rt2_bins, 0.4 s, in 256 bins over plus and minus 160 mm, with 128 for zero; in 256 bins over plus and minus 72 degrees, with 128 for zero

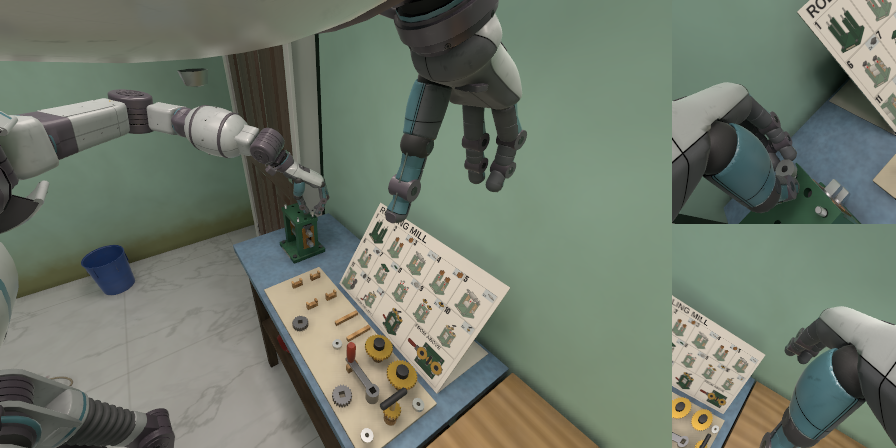R 579 -381 566, 0 0 -100, 100 0 0, 119, tips 21 -14 152, 30 130 154, 6 130 155. L 727 217 195, 1 -2 -100, -93 37 -2, 17, tips 21 -39 153, 33 -77 155, 8 -75 154. Camera 311 -566 721, 46 70 -56, 83 -55 -1

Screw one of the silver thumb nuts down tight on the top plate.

0 128 128 128 128 128 128 0 128 128 128 128 128 128 128 128 128 128 128 120 128 128 128 250 128 128 128 128 128 128 128 128 128
